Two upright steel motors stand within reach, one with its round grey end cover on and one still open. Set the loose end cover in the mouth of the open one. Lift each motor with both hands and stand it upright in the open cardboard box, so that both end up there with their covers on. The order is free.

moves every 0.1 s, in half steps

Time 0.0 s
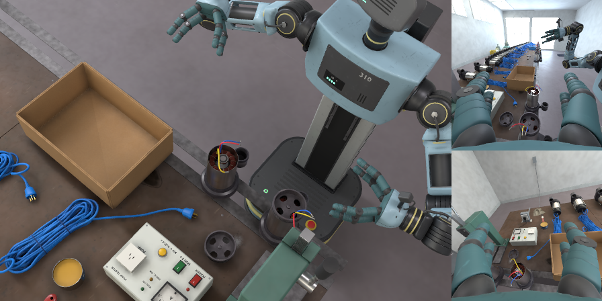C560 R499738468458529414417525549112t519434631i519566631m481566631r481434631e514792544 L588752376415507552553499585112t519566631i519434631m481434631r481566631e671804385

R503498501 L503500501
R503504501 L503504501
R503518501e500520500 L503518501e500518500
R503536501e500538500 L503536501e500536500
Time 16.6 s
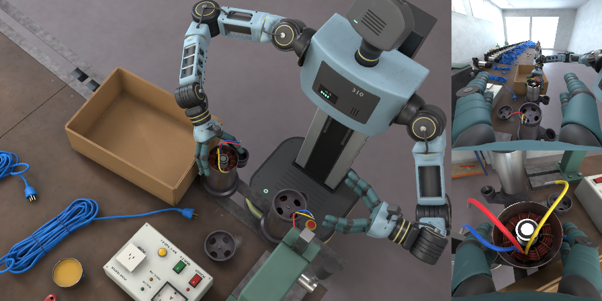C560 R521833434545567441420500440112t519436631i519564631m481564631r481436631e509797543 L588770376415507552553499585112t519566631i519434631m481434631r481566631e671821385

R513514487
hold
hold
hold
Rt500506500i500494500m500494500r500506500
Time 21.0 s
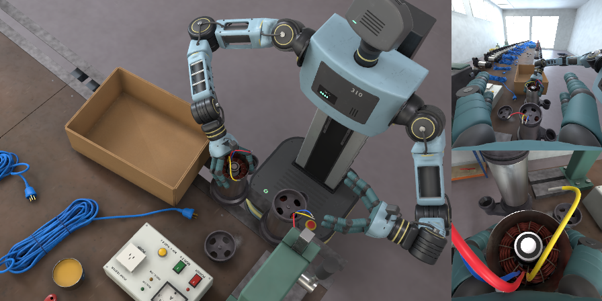C560 R532835424546566441420501440078t518457630i519551630m481553631r481452631e508804533 L588770376415507553553499585112t519566631i519434631m481434631r481566631e671822385

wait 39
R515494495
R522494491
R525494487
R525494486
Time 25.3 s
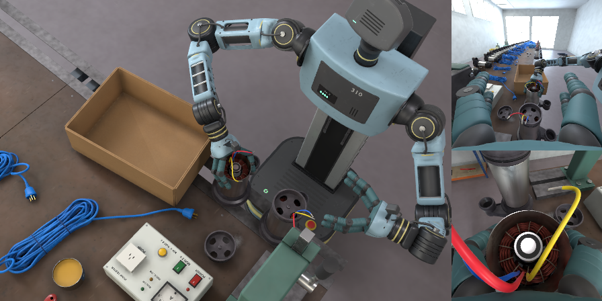C560 R534835423546567441420501440078t518457630i519551630m481553631r481452631e507805532 L588770376415507553553499585112t519566631i519434631m481434631r481566631e671822385

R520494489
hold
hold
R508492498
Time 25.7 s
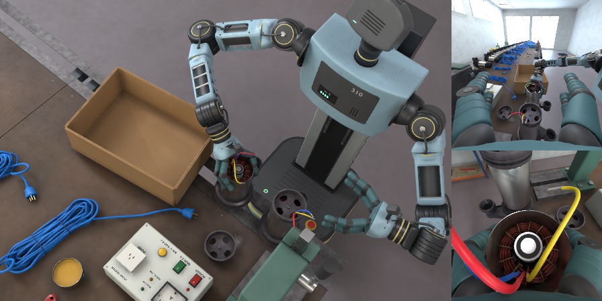C560 R535835422546566441420501440078t518457630i519551630m481553631r481452631e507806531 L588770376415507552553499585112t519566631i519434631m481434631r481566631e671822385

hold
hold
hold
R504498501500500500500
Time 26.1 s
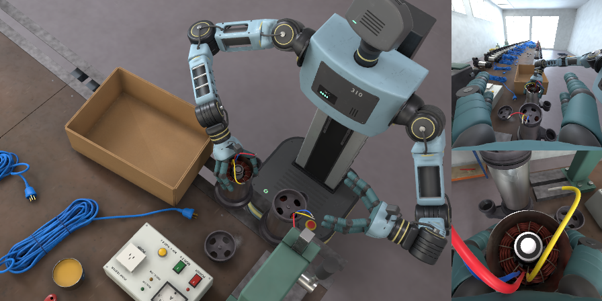C560 R535835421546566441420501440078t518457630i519551630m481553631r481452631e507806530 L588770376415507552553499585112t519566631i519434631m481434631r481566631e671822385

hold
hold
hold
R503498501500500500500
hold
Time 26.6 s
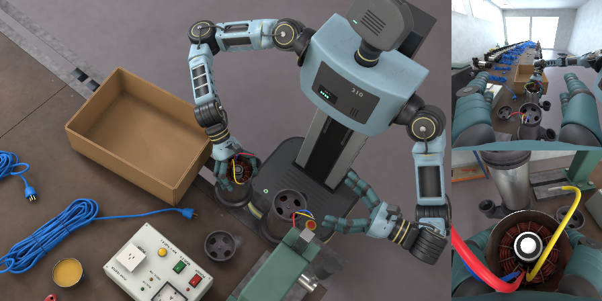C560 R535835421546566441421502439078t518457630i519551630m481553631r481452631e507806530 L588770376415507553553499585112t519566631i519434631m481434631r481566631e671822385

hold
hold
hold
R503498501
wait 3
Rt500526498i500456495m500453493r500543492
Rt500511503i500474502m500470501r500525501
Rt500493504i500500504m500497503r500498503
